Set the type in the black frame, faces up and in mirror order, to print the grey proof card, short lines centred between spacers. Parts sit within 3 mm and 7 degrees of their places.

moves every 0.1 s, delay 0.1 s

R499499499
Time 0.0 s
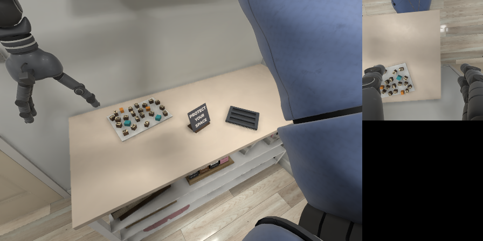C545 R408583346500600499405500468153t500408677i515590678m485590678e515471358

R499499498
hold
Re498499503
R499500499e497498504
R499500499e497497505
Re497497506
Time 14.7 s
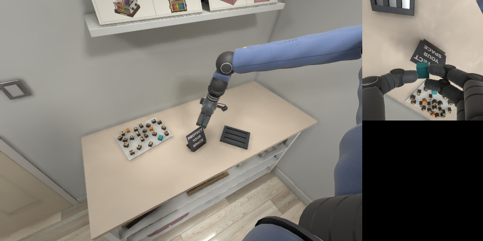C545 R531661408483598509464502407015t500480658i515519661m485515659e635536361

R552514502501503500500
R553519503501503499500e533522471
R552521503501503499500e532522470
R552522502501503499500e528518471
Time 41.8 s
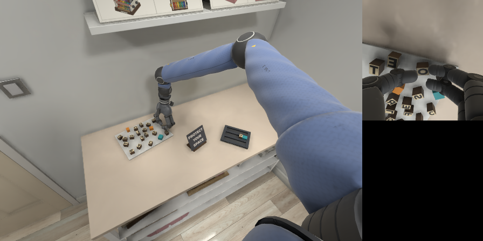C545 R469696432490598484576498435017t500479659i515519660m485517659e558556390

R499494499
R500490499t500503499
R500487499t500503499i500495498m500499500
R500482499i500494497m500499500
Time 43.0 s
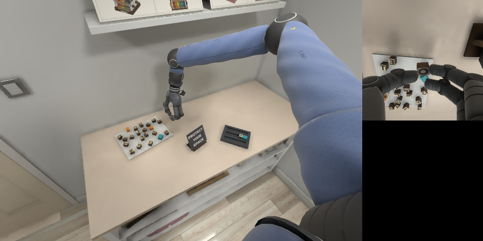C545 R487671430486598488560499420015t500480658i515520661m485515659e581542387

R555481491501518500500
R554479491501519500500
R554480490500519500500e556495475
R554484490500519499500
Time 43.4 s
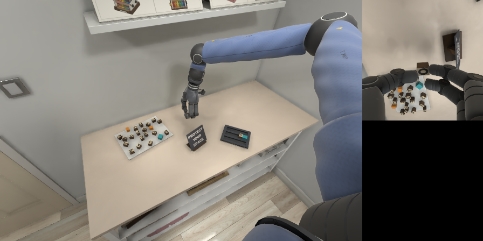C545 R510663426483598494536501407015t500480658i515520661m485515659e608540378

R553489491500519499500
R554497491501518499500
R554502491501518499500
R554505491500519499500e542509470
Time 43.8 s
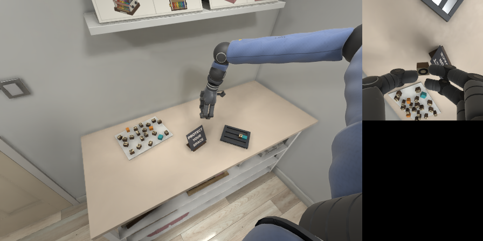C545 R533660423483599500509502400015t500480658i515520661m485515659e630541366

R553506491500519499500e538507470
R553510491501519499500e536509469
R553516490501519499500e535513468
R554521491501519499500e533514468
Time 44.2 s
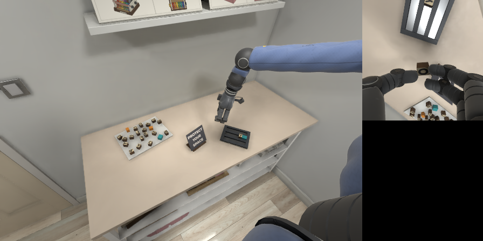C545 R556665420485599506481503402015t500480658i515520661m485515659e647544352

R553525491501518499500
R547528492501516499500
R539529493501514499500
R528528494500510499500
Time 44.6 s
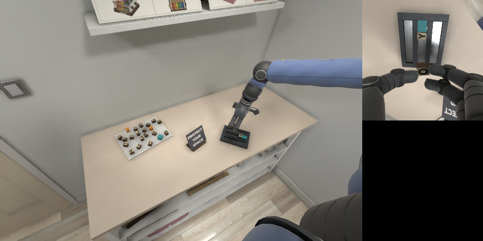C545 R576677417487599510457504410015t500480659i515520661m485515659e659551340

R519526496500507499500
R511522498501504499500
R505518498501502500500
R501509498
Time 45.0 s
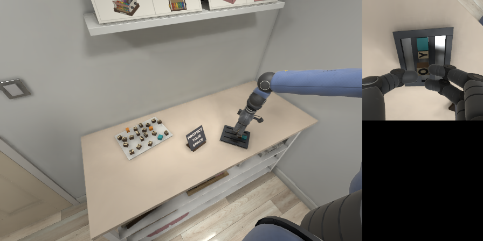C545 R584688416489599511449504414015t500480659i515520661m485515659e662555336

R500502498
hold
Rt500503500i500493497
hold
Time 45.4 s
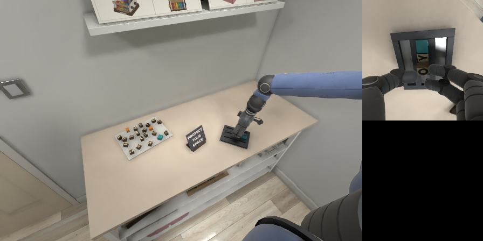C545 R584690416489599512448504414015t500480659i515520661m485515659e662556336

hold
R499502499498499500500e495498507
R498505500497498500500
R498506500
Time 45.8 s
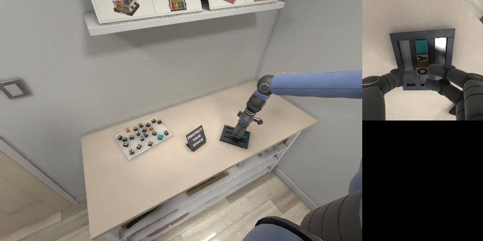C545 R584691416489599510449503414015t500479660i515519660m485515659e661555337

R499506498
R500505498
R500503498
Rt500504497m500499500
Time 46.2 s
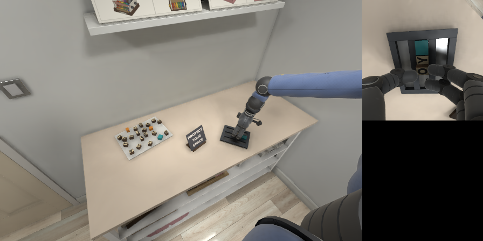C545 R584694416489599509450502414015t500479660i515519660m485515659e660556339

R499499498500500500500
R499499499498500501500
R500500499497500501500
R500501500497500501500
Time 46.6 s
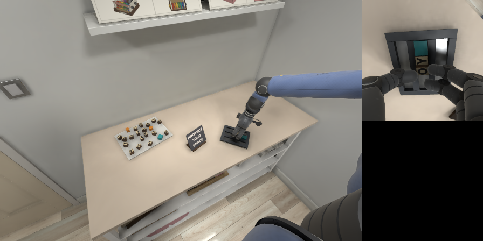C545 R584694416488599507450500413015t500479660i515519660m485514659e660556339

R500503500497500501500
R500503499498500501500
R501502499499500501500
hold
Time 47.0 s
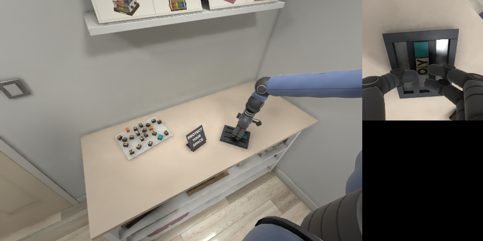C545 R585696416486599503450496414015t500479660i515519660m485514659e658556341

hold
hold
R499499499t500502499i500497499
Rt500499500i500499500
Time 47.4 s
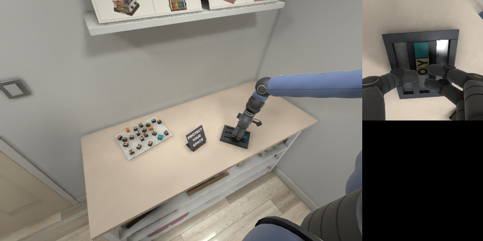C545 R585696416486599503450495414015t500480659i515519661m485514659e658557341

Rt500498500i500501500m500502500
Rt500497500i500503500m500503500
Rt500496500i500505500m500505500
Ri500503500m500506501
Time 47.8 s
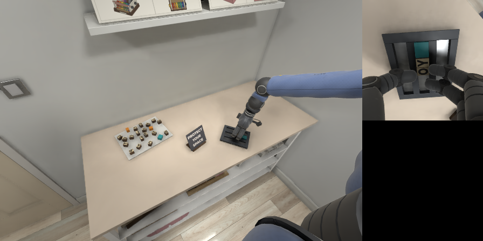C545 R585696416486599503450496414019t500477659i515521661m485516659e658557341

Rt500499500m500505501
Rt500500499i500500499
R500497499m500502500
R500495499
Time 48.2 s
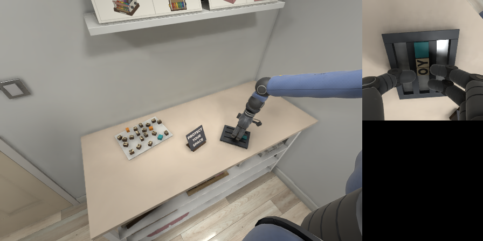C545 R585696416486599503450496414024t500475659i515523660m485521660e658557341

R499491499m500501500
R499487498
R496477498500498500500
R491463499500496500500
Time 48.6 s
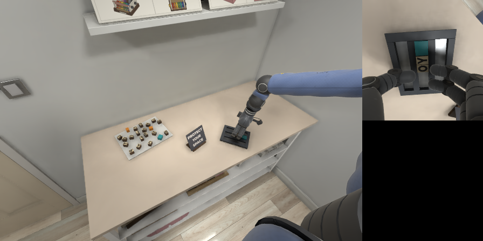C545 R585693416486599503450496413025t500476658i515523660m485522660e659556340

R481456499500492500500
R469460498500486500500
R457466498500480500500e480485522
R448467498500476500500e471480530
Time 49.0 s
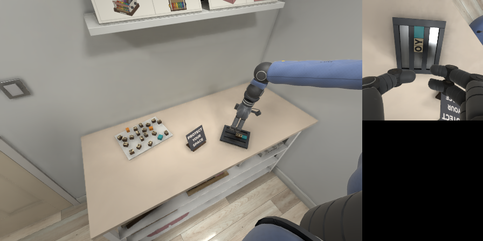C545 R575677416485599502464496407025t500476658i515523660m485522660e659552340

R443468498500474499500e469482532
R442471497499474500500e465485533
R442477497499474500500
R442483498500473501500
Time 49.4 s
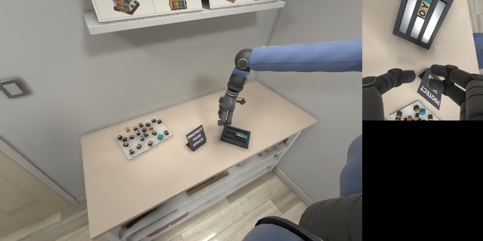C545 R552664415486599496501496400025t500476658i515523660m485522660e646544353

R443489497500473501500
R443491497500474501500e453491532
R442493497500474500500e449491532
R441496497500474500500e448492530
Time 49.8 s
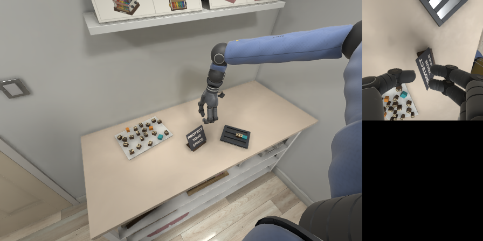C545 R528660414488599491540496408025t500476658i515523660m485522660e628539367

R442501497500474501500e445496528
R443504497500474501500e443498526
R443510497500474501500e441501524
R442517497500473501500e437504522
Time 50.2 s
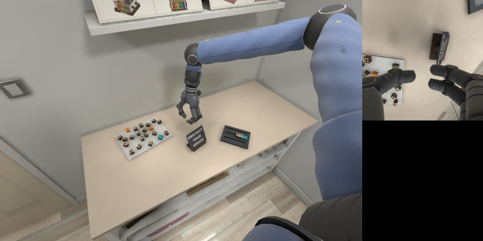C545 R504662413492599486572496430025t500476658i515523660m485522660e605536379

R442519497500473501500
R442516497500474501500
R443513497500474501500
R443513497500474500500
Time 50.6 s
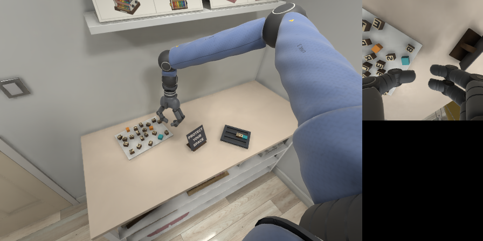C545 R480669412497598483593496463025t500476658i515523660m485522660e577537387

R442515496501474500500
R442517496501474501500e425505501
R442517497500474501500e424507497
R443516497500474500500
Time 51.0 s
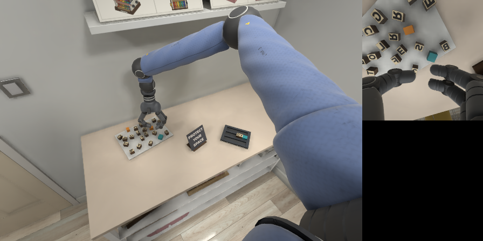C545 R456677411504598482600497502025t500476658i515523660m485522660e547539390

R443515496501474500500
R442512496501474501500
R442510496500474501500
R443508496500474500500e428521476
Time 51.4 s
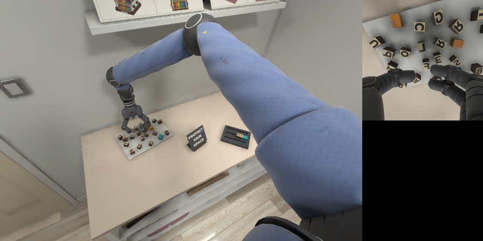C545 R432683411510598484592497539025t500476658i515523660m485522660e515542385

R447508497501475500500e433522473
R453509497501478500500e439521472
R463508497501483500500e450518473
R474508497501488500500e463517480
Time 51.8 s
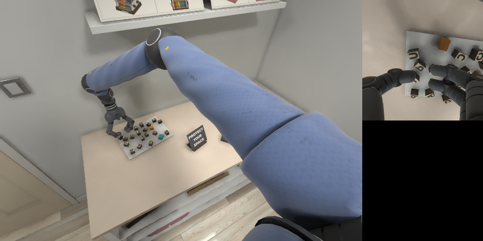C545 R411687410515598487573498568025t500476658i515523660m485522660e488549375

R485508499501493501500e478513487
R493507499501496501500
R497502500
hold
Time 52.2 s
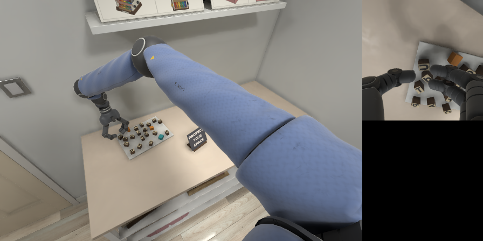C545 R405691410516598489566498575025t500476658i515523660m485522660e478553369

R500499499500500500500
hold
hold
R502502499500501500500
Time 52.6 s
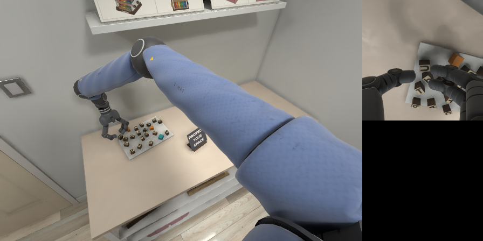C545 R405691410516598489566498575025t500476658i515523660m485522660e477553369

R504505499
R503507499
R502507499e497515498
R501505499e496518499
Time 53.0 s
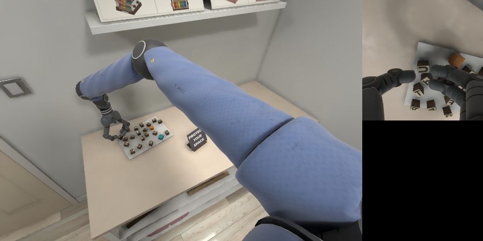C545 R406694410516598489566498575025t500476658i515523660m485522660e478555369

R501503499500501500500e497516499
R500501499e496511497
Re495508497
hold
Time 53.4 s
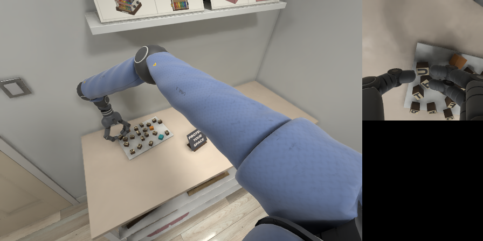C545 R406696410515598489567498574025t500476658i515523660m485522660e478559369

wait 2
Rt500505500i500495500m500495500
hold
Rt500505500i500495500
Rt500499500i500499500m500496500
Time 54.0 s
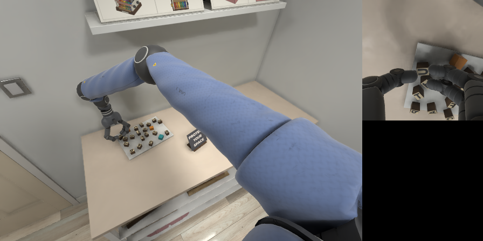C545 R406695410515598489567498574017t500479658i515520660m485518660e478559369

Rt500500499m500500499
Rt500502498i500497498m500499499
R500498498t500504498i500496498m500498499
R500496498
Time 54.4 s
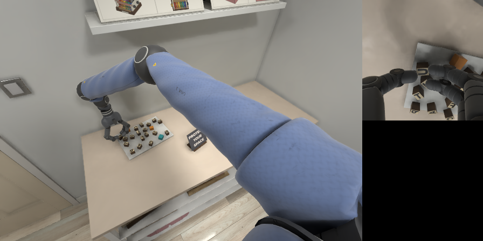C545 R406695410515598489567498574016t500479658i515519660m485516659e478559369

R501492499t500503499
R501489499
R500485499
R500481499
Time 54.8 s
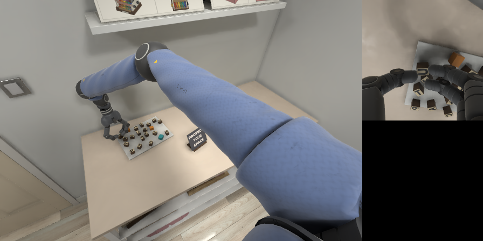C545 R406692410515598489567498574015t500479658i515519660m485515659e479557370

R503479499500501500500
R509480499500504500500
R518482500500509500500
R530486500500514500500
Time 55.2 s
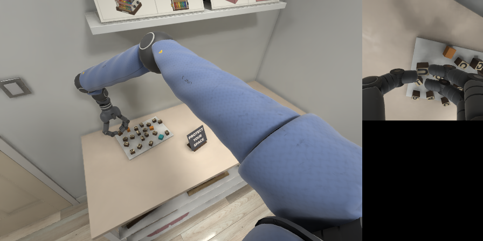C545 R409684410515598489570498571015t500479658i515519660m485514659e483551372

R541491501500519500500
R551493502499523501500
R555494502499526501500
R557493502499527501500
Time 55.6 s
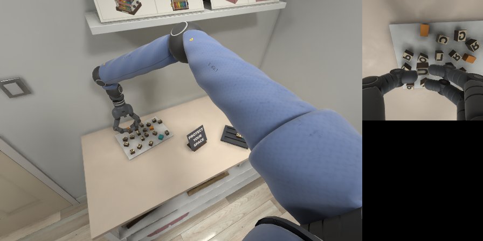C545 R427681411510598485588498548015t500479658i515519660m485514659e505547382

R556492501499527500500
R555491501500526500500
R554490501500526500500
R555488501500526501500
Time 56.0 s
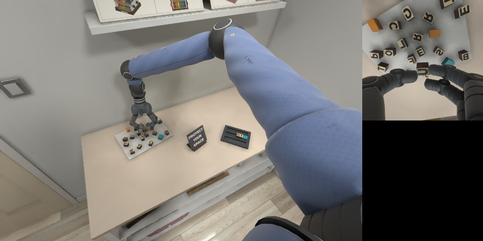C545 R450678412503599483599499511015t500479658i515519660m485514659e536547389

R556485501500527501500
R556482501499527500500
R555479501499526500500
R554476501500526500500
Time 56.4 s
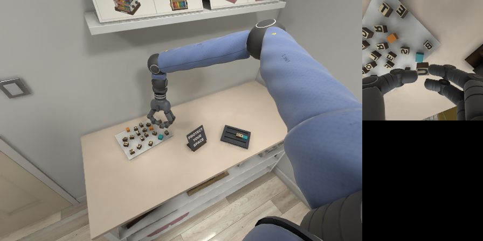C545 R473672413495599484596500471015t500479658i515519660m485514659e568547389

R554475501500526500500e565493485
R555477501500526500500
R554481501500526500500
R555488500500526500500
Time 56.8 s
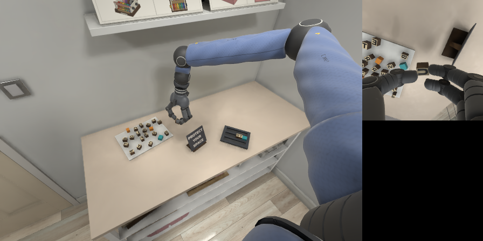C545 R496663414489599488578501437015t500479658i515519660m485514659e597546383

R555492501500526500500
R554496501500526500500e552504473
R554498501501526499500e549504472
R554499500501526499500e548506470
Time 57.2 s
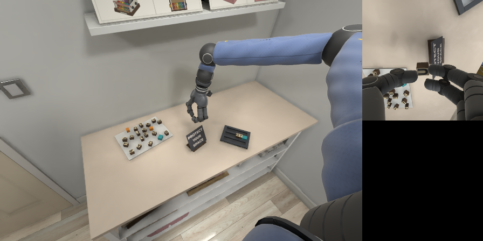C545 R519660415485599494548502412015t500479658i515519660m485514659e621546372

R554499500501526499500e546506469
R554504500500526500500e543507468
R554508501500526500500
R554515501500526499500
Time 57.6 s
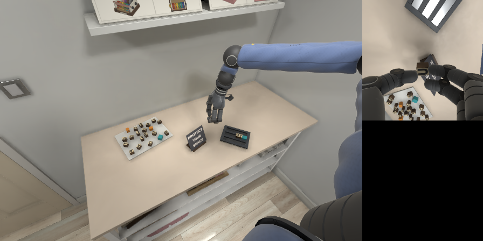C545 R542662416484599501511502401015t500479658i515519660m485514659e641549358

R554519501501526499500
R554524500501527499500
R551527500501525499500
R545530500501521499500e518509480
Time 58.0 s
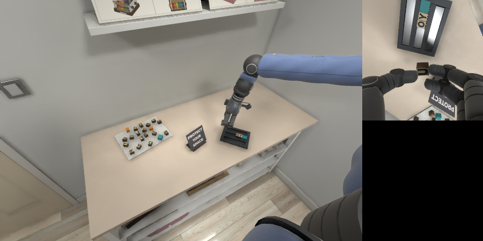C545 R565671417486599507472503404015t500479658i515519660m485514659e654554345

R534530500501517499500
R523528500501512499500
R515525500500507499500
R507521499500504500500
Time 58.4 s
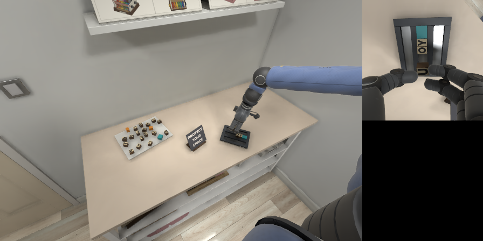C545 R579684418489599510452504412015t500479658i515519660m485514659e660557339

R502513499
R501505498
hold
hold
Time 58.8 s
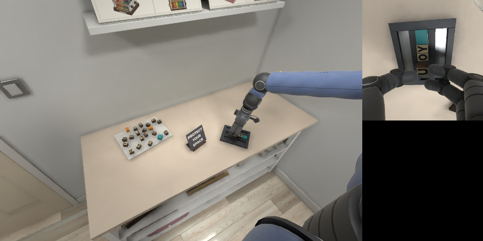C545 R580689418489599510450503414015t500479658i515519660m485514659e660559339

R499498499
hold
hold
R498498499
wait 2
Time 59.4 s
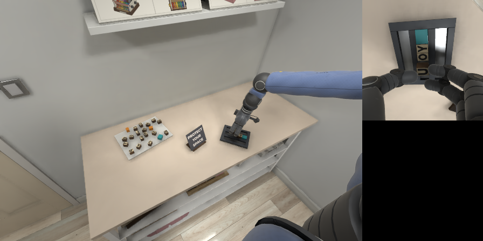C545 R580689418489599510450504414015t500479658i515519660m485514659e660559339

hold
R500502499501500501500
R500506499501499502500
R500508499
R500507498
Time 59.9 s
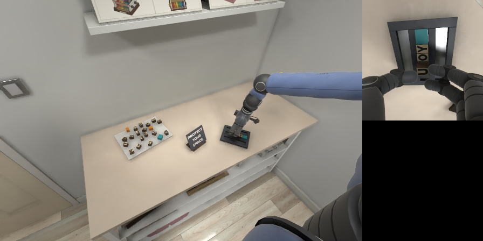C545 R580690418488599511450503413015t500479658i515519660m485514659e660560338

R500505498
R500502498
R499500498
R499500498
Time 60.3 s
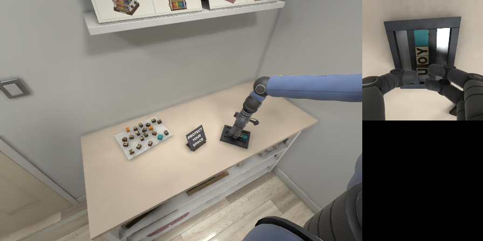C545 R580693418487599511451503413015t500479658i515519660m485514659e660561338

R499500498499500500500
R500500499497500501500
R500501500496500502500
R501503500497500502500
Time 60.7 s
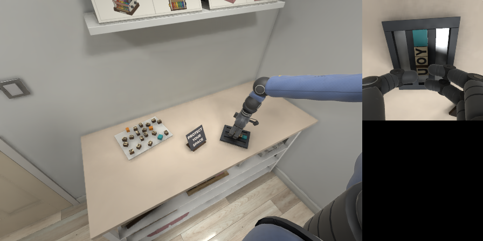C545 R580694418487599509451501413015t500479658i515519660m485514659e659561339

R500503500498500501500
R500502499
hold
hold
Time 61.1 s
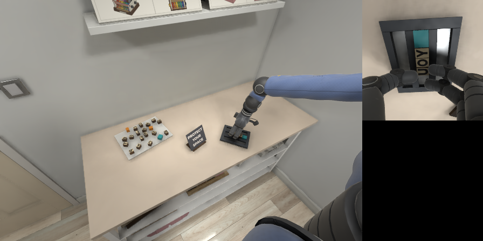C545 R580696418485599505451497413015t500480658i515519660m485514659e658562340

hold
hold
Ri500496499
Rt500501500i500499500
Rt500499500i500501500m500501500
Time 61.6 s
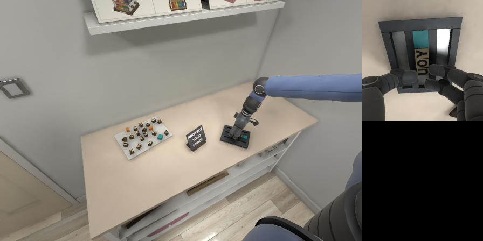C545 R580696418485599506451497413015t500480658i515519660m485514659e658562340

Rt500497500i500502500m500502500
Rt500496500i500504500m500504500
Ri500502500m500506501
Rt500499500m500506501
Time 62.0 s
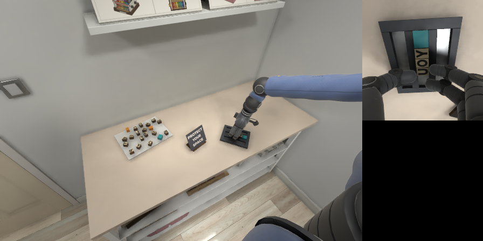C545 R580696418485599506451497413021t500476658i515522660m485517659e658562340

hold
Rm500502501
R500496499
R500493499
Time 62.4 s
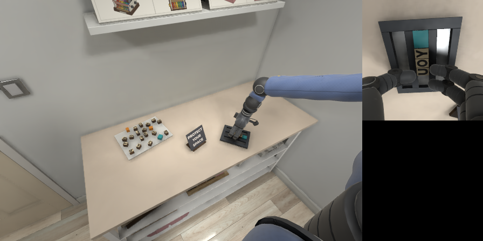C545 R580696418485599505451497413024t500476658i515522660m485522660e658562340

R499489499e499495502
R498483499
R493467500500502500500
R487455499500503500500
